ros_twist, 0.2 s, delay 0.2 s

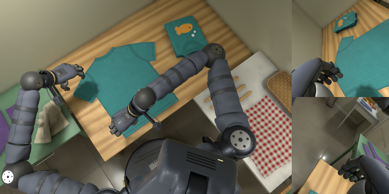R 302 76 1003, 0 0 -100, -16 99 0, 62, tips 15 8 125, 21 85 125, 4 85 125, -12 86 122, -27 88 110. L 570 195 1022, 0 0 -100, -33 94 0, 62, tips 15 -8 124, 21 -86 126, 4 -86 125, -12 -86 122, -27 -88 109. Base. Camera 145 68 1990, 23 -12 -96, -43 -90 0

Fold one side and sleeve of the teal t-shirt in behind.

right_twist: {linear: {x: -0.001, y: 0.001, z: -0.011}, angular: {x: 0.00, y: 0.00, z: 0.00}}
right_gripper: {position: 0.060}
right_thumb: {thumb_x: 0.000, thumb_y: 0.006, thumb_z: 0.000}
right_index: {index_x: 0.000, index_y: -0.013, index_z: -0.001}
right_middle: {middle_x: 0.000, middle_y: -0.009, middle_z: 0.000}
right_ring: {ring_x: 0.000, ring_y: -0.008, ring_z: 0.000}
right_little: {little_x: 0.000, little_y: 0.000, little_z: 0.000}
left_twist: {linear: {x: 0.000, y: 0.001, z: -0.010}, angular: {x: 0.00, y: 0.00, z: 0.00}}
left_gripper: {position: 0.060}
left_thumb: {thumb_x: -0.001, thumb_y: -0.012, thumb_z: 0.000}
left_index: {index_x: 0.000, index_y: 0.009, index_z: 0.000}
left_middle: {middle_x: 0.000, middle_y: 0.009, middle_z: 0.000}
left_ring: {ring_x: 0.000, ring_y: 0.009, ring_z: 0.000}
left_little: {little_x: 0.000, little_y: 0.000, little_z: 0.000}
cmd_vel: {linear: {x: 0.000, y: 0.000}, angular: {z: 0.00}}
